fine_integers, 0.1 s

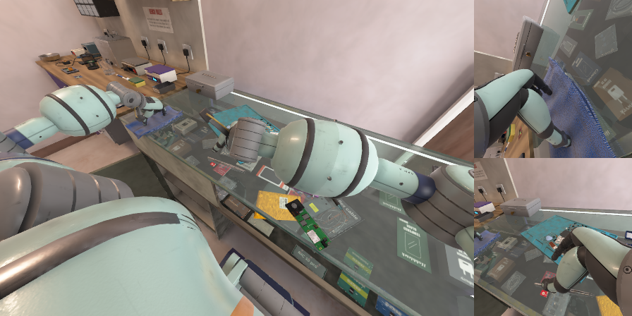R 373 314 98, -10 64 -77, 99 15 -1, 26, tips 15 18 124, 15 75 125, 6 44 75, -10 40 66. L 392 742 18, 0 52 -85, -100 1 0, 60, tips 17 6 123, 15 -96 126, 7 -43 74, -10 -40 66. Camera 111 48 415, 55 42 -72, 60 -80 -1
37295,31361,9772,-16615,-19261,-5981,2607,1475,1830,12428,1507,7512,12539,608,4362,7453,-977,3999,6624,39234,74186,1787,-19019,19185,5409,6034,1701,568,12341,1538,-9608,12622,659,-4324,7442,-981,-4024,6627

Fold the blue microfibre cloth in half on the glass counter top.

37324,31409,9737,-16618,-19262,-5972,2627,1491,1858,12430,1493,7478,12530,603,4403,7410,-978,3996,6558,39221,74161,2063,-19041,19230,5423,5844,1901,614,12303,1637,-9729,12578,657,-4320,7447,-981,-4002,6562
